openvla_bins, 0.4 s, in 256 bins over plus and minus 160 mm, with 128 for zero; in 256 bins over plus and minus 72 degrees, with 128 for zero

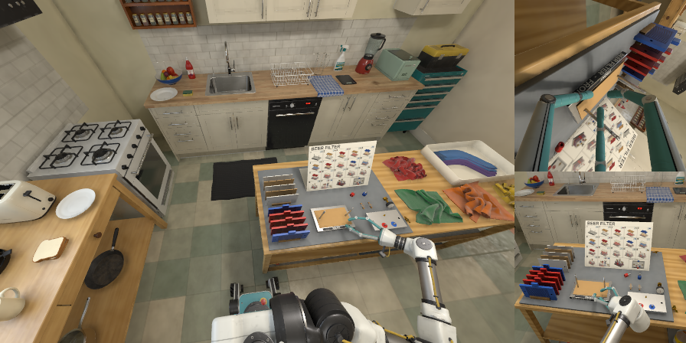R 503 290 941, -70 -18 69, -35 -76 -55, 32, tips 0 -22 199, 19 11 199, -19 11 199. Base. Camera 991, -1 -61 -79

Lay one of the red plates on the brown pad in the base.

128 125 121 124 128 129 36 128 132 127 122 125 127 133 125 127 128 128 128
